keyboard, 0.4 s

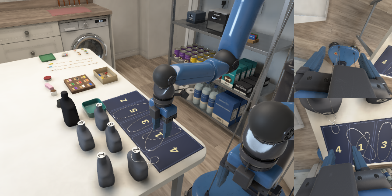R 59 537 614, 0 100 1, -61 0 79, 48. L 227 470 307, 0 100 0, -65 0 76, 94. Base. Camera 651, 1 54 84, 100 -1 0

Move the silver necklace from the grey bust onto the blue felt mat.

R> a13 f63 s39 e2 x1
